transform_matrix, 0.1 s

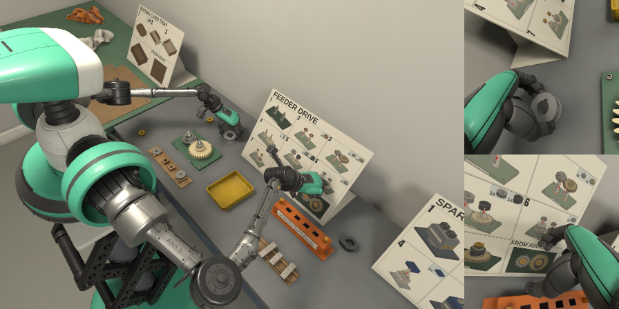R 524 -401 109, 17 5 -98, 90 -41 13, 66, tips 15 7 124, 23 87 125, 6 87 125, -10 41 66, -21 39 60. L 563 31 16, 1 -1 -100, -55 83 -1, 42, tips 15 -18 124, 24 -75 125, 6 -74 125, -10 -40 61, -21 -39 55. Base. Camera -30 -687 938, 43 51 -75, 76 -65 0
right matrix: 0.395 0.903 0.169 0.524 0.911 -0.408 0.052 -0.401 0.116 0.133 -0.984 0.109; gripper: 0.066; thumb: 0.015 0.007 0.124; index: 0.023 0.087 0.125; middle: 0.006 0.087 0.125; ring: -0.010 0.041 0.066; little: -0.021 0.039 0.060
left matrix: -0.832 -0.555 0.006 0.563 -0.555 0.832 -0.006 0.031 -0.002 -0.008 -1.000 0.016; gripper: 0.042; thumb: 0.015 -0.018 0.124; index: 0.024 -0.075 0.125; middle: 0.006 -0.074 0.125; ring: -0.010 -0.040 0.061; little: -0.021 -0.039 0.055
base: 0.000 0.000 0.000

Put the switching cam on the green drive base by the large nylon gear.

right matrix: 0.637 0.762 0.117 0.529 0.764 -0.644 0.032 -0.462 0.099 0.069 -0.993 0.103; index: 0.023 0.088 0.126
left matrix: -0.832 -0.555 0.006 0.563 -0.555 0.832 -0.006 0.031 -0.002 -0.008 -1.000 0.020; gripper: 0.027; thumb: 0.018 -0.052 0.113; index: 0.022 -0.056 0.120; middle: 0.005 -0.055 0.119; ring: -0.010 -0.040 0.059; little: -0.021 -0.040 0.054
